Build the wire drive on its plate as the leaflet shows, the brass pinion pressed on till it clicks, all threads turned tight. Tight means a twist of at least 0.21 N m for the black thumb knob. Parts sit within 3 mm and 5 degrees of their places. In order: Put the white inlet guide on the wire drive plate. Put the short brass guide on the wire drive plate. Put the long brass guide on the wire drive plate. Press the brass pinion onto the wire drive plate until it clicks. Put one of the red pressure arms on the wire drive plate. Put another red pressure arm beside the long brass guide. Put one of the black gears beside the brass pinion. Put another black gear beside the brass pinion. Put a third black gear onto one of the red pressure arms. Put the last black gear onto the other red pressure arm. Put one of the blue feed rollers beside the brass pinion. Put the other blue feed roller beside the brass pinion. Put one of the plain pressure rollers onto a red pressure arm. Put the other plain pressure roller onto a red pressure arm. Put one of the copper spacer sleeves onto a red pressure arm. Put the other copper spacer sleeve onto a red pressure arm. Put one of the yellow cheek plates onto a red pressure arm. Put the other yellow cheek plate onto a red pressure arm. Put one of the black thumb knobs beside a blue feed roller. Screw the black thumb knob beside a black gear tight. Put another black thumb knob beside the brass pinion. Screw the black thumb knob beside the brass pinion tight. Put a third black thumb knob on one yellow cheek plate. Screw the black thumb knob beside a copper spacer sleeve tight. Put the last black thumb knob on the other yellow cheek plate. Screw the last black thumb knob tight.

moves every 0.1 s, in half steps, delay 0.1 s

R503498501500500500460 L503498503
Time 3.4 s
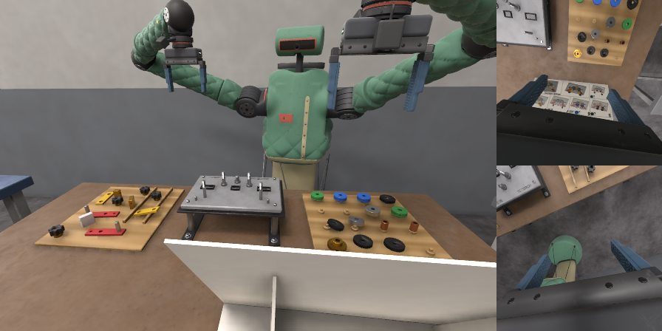C522 R449516458500600500403500523110e378484560 L551515351500600500597500477110e656479421

R494502490500502500460e498510477
R479512469500504500460e494522464
R463524444500508500460
R451534425500510500460
R445540414498510501473e505498448
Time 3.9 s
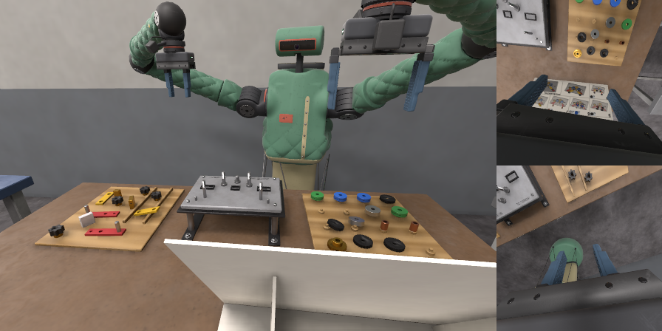C522 R443521449500600501404500527039e377488556 L551515351500600500597500477110e656479421

R441544409498512501500e510494442
R440544408498514501500e510496438
R440546408499512503500e512500433
R438550408499512503500e514500428
R438552408498512501500e514502428
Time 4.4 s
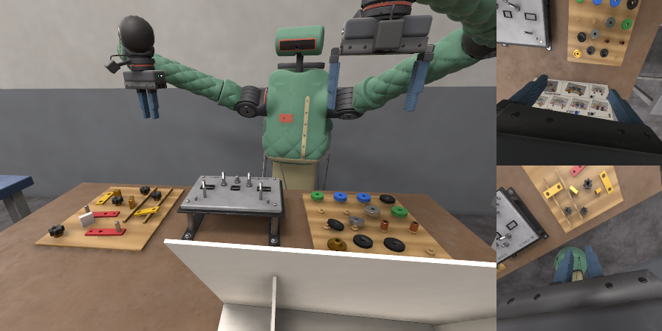C522 R424535422500600501408500539022e379488540 L551515351500600500597500477110e656479421

R438554408498514501500e517504422
R441556409498514501500e520508419
R443558411498512501500e522512418
R445560414497512503500e524516413
R444566417497512503500e525522411
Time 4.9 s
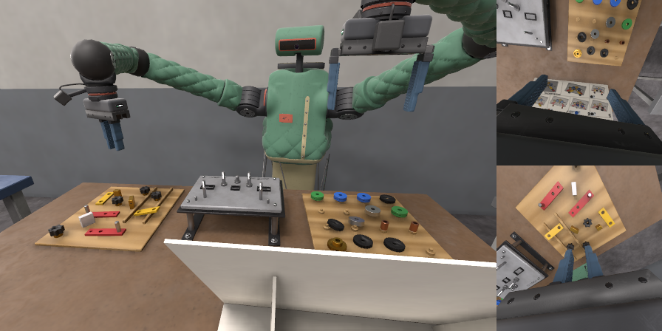C522 R407552397500600501413500550022e384490522 L551515351500600500597500477110e656478421

R447572420498512501500e525532411
R452578428498512501500e518552415
R461580440498512501500e513566424
R470574458498510501500e513556439
R487560477498508501500e512538454
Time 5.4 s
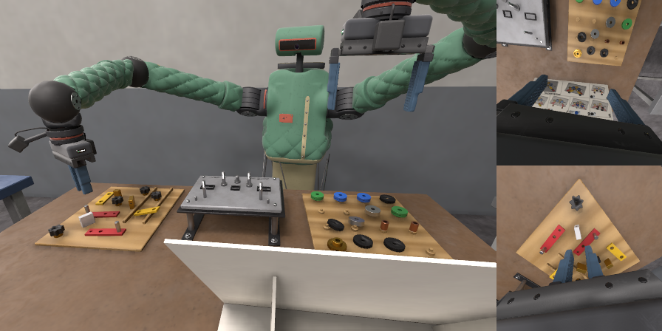C522 R396571380501600501419500558022e386499508 L551515351500600500597500477110e656478421

R496538491
hold
R503498501
hold
hold
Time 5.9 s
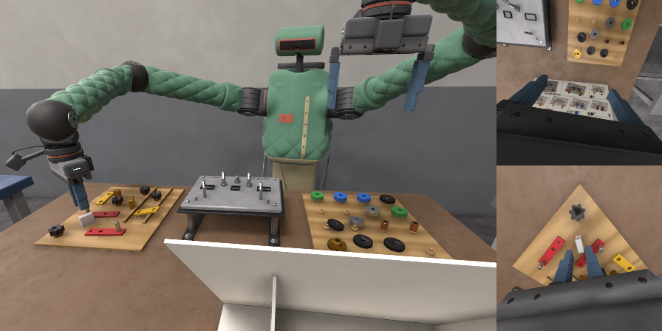C522 R394579378501600500420500560022e387504504 L552515351500600500597500477110e657478421

hold
hold
R504492505
hold
hold
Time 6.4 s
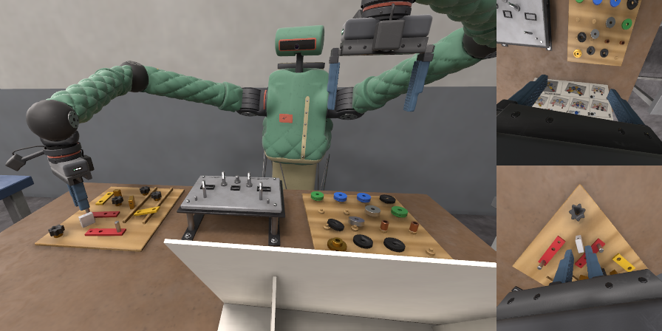C522 R395578378501600500420500560022e387503504 L551515351500600500597500477110e656478421

hold
R503496501
R503500501
R503518503499502503500
R504536505
R503540503500502500500
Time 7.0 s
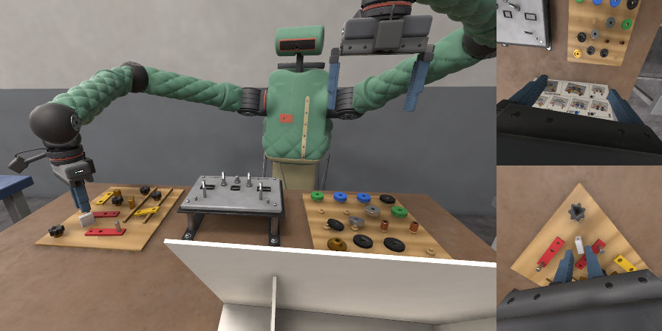C522 R395581378500600500420500561022e386504504 L551515351500600500597500477110e656478421

R501534502e509520473
R501520502
hold
hold
R503494503500500500478
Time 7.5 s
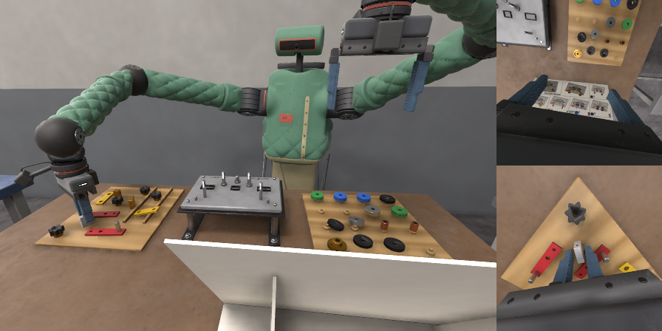C522 R395588378500600500421500561022e386507504 L551515351500600500597500477110e656478421

hold
hold
hold
hold
hold
R503470501
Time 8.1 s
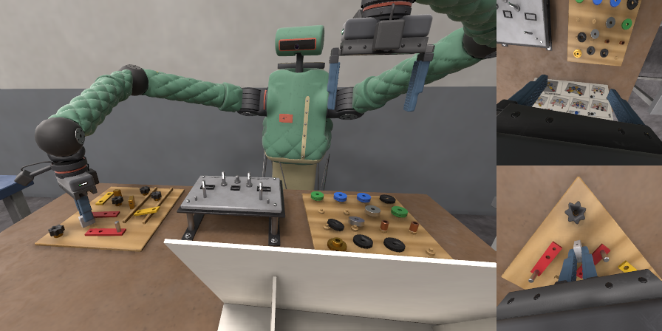C522 R395588378500600500421500561011e386507504 L551515351500600500597500477110e656478421

R503442501500498500500
R507420502500492500500e515476488
R519414503500482500500
R547420505501466502500
R574434507501454502500
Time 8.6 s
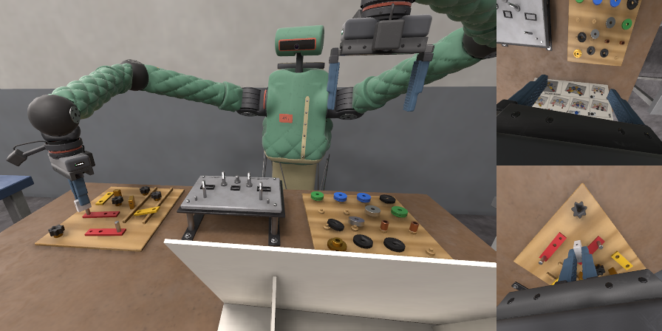C522 R396574378500600500417500556011e387501505 L551515351500600500597500477110e657478421

R597446511500446500500e517482478
R610454511500442500500e520482475
R617462512500440500500e522486470
R619470513502440499500e525490464
R619472513502440499500e527490459
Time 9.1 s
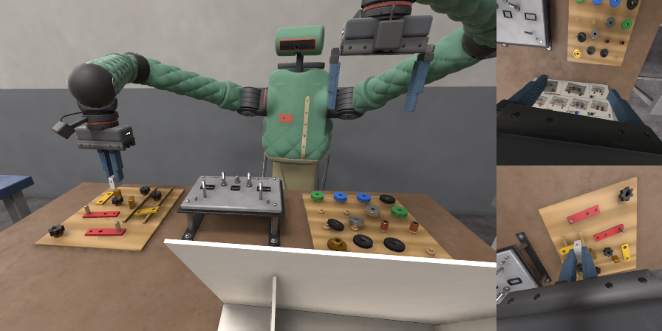C522 R425560381499600500400499502011e391494503 L551515351500600500597500477110e656478421

R620476511502440499500e528494457
R625478511499438498500e531494453
R621482512499440498500e535492452
R624484514500440500500e539494446
R625484513500440500500e542498443
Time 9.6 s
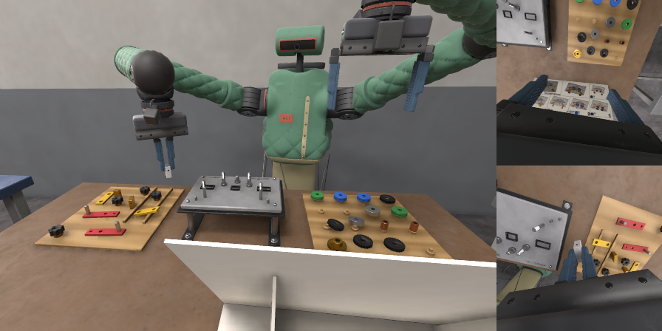C522 R457555384500600500415500448011e398490494 L551515351500600500597500477110e656478421

R623488512502440499500e543502440
R619490513502440499500e547500439
R621492512500440500500e550500437
R617494512499442498500e551504439
R615498513499444498500e553508438
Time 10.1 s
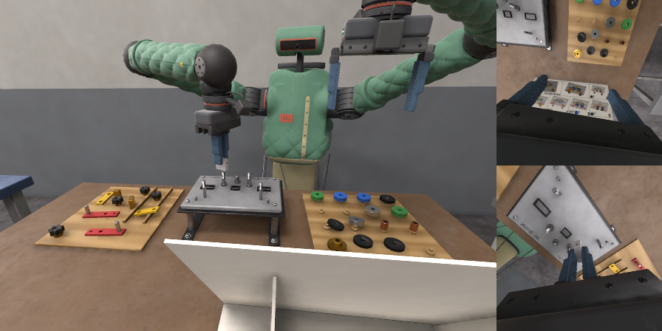C522 R490552386500600500456500410011e409488481 L552515351500600500597500477110e656478421

R599504511500450500500e552512441 L501496502
R575526509500462500500e538522450
R548546507500476500500e525532460
R520554503499488498500e512534471
R503548503
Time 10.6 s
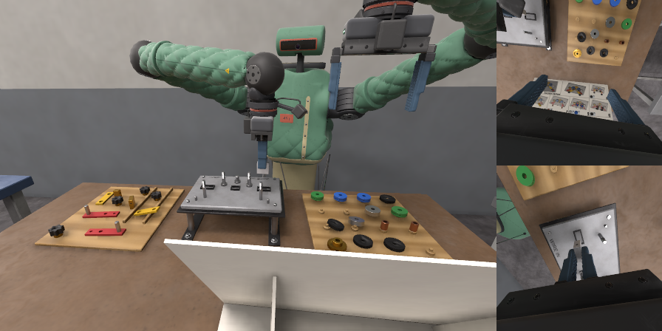C522 R511560388499600500491500400011e417491472 L552515351500600500597500477110e656478421

R497526503
hold
hold
hold
R501498502
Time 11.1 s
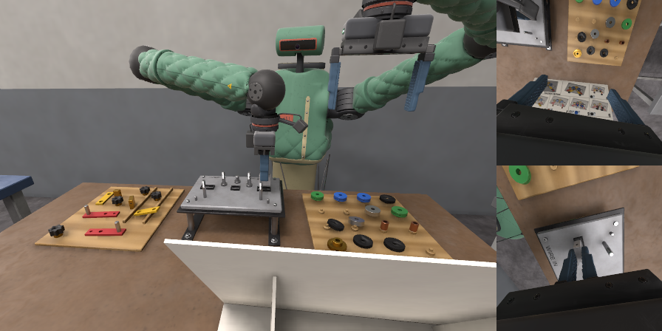C522 R510565388500600500491500400011e416493471 L552515351500600500597500477110e656478421

hold
R499498503
R499498503
R499498503
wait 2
R499500503
R498504501
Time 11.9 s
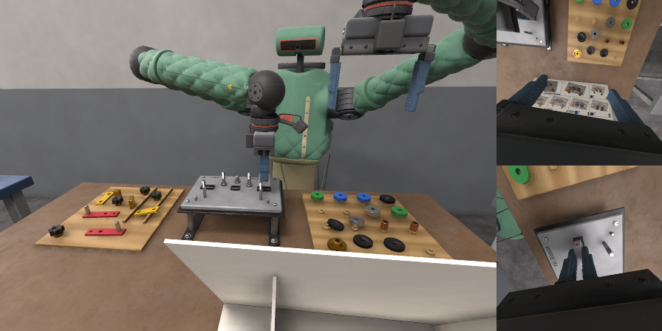C522 R510565388500600500491500400011e416493472 L552515351500600500597500477110e656478421

R498508501501500502500
R498508501
R499506503
R499506503
R501506502
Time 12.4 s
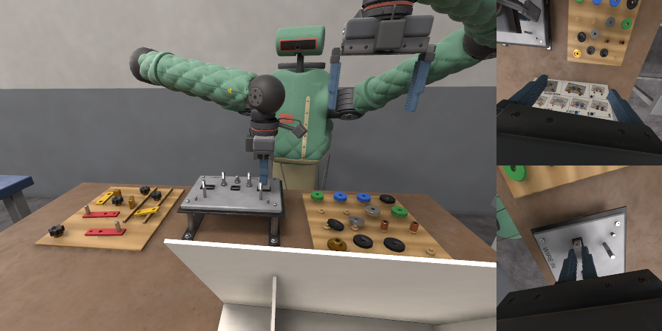C522 R510568388499600500491500400011e416495471 L552515351500600500597500477110e656478421

hold
R501500502
hold
hold
R501498502
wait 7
R499498503500500500510
R499498503500500500507
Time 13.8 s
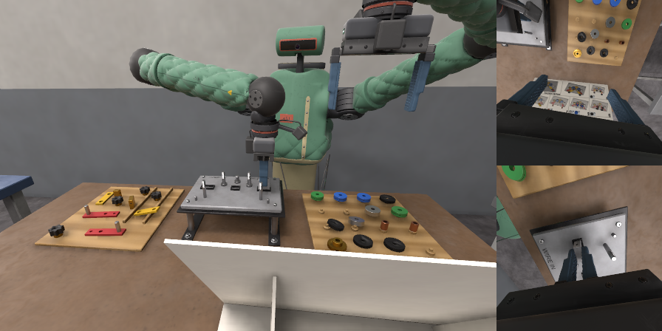C522 R510569388499600500491500400011e416495471 L552515351500600500597500477110e656478421

hold
R501496502
hold
R501478502
R499452503500500500504
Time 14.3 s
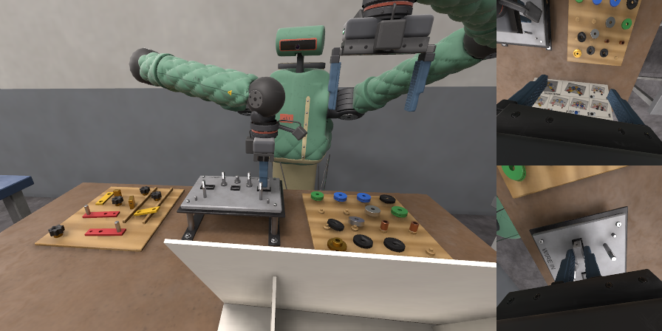C522 R510569388499600501491500400018e416495471 L552515351500600500597500477110e656478421

R481442507
R456448513e478490526
R423466517e460502540
R397482523e443514552
R384498527e437526557
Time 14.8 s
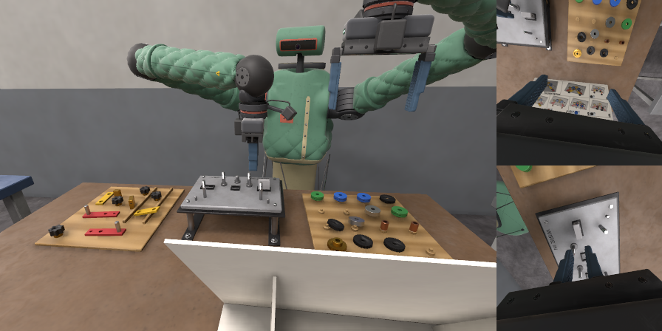C522 R501557390499600500491500400022e410491478 L552515351500600500597500477110e656478421

R375500528500502500500e435528564
R377504527e440530565
R380506528500500500500e445532562
R380506528e450532563
R377508527e454532563
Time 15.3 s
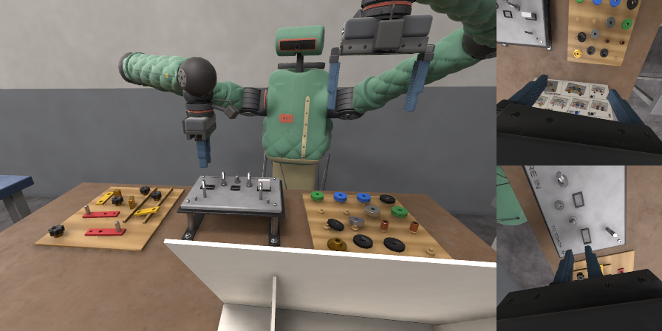C522 R468558397500600500491500400022e392497498 L551515351500600500597500477110e656478421

R375510528e458534562
R380512528e463534558
R382516527e467532554
R379520526e471532552
R379524526e474534549
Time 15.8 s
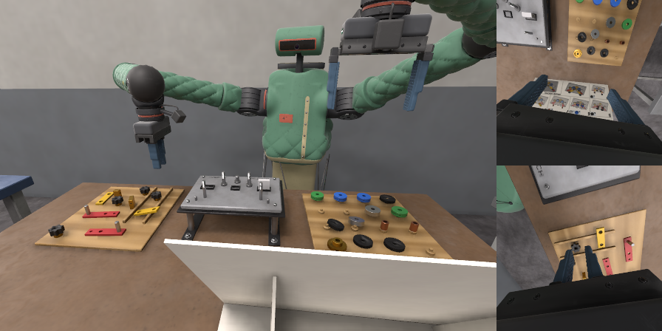C522 R431563405500600500491500400022e378507523 L551515351500600500597500477110e656478421

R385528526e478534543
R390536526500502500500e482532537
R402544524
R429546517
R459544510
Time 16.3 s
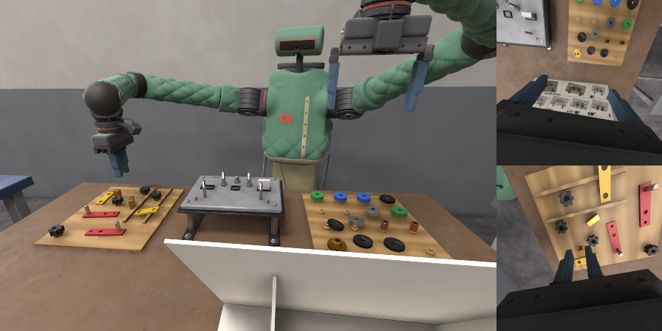C522 R401574411501600500490500401022e372516535 L551515351500600500597500477110e656479421

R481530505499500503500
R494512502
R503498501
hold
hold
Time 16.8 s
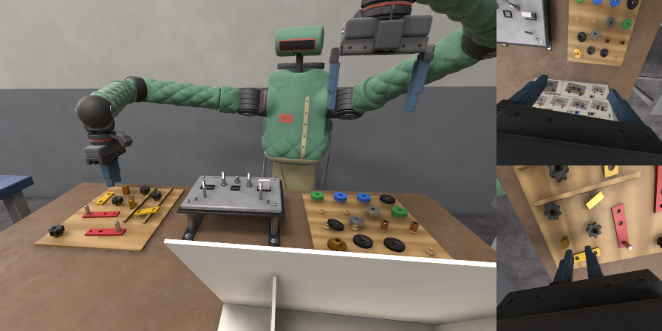C522 R397579412500600500490500400022e372518537 L551515351500600500597500477110e656479421

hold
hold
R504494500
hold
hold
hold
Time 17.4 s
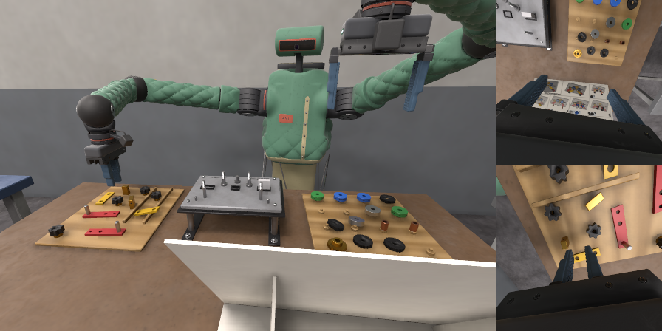C522 R397579412500600500490500400022e372518536 L551515351500600500597500477110e656479421

R512492519500502500500
R518492534500504500500
R518502536e497500514
R514518529500502500500
R510526513
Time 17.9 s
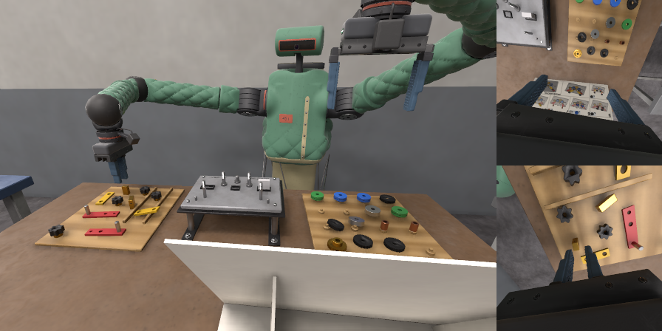C522 R400580418500600500488500401022e371518541 L551515351500600500597500477110e656479421

R504530505
R503528501
R503524501
R503512503
hold
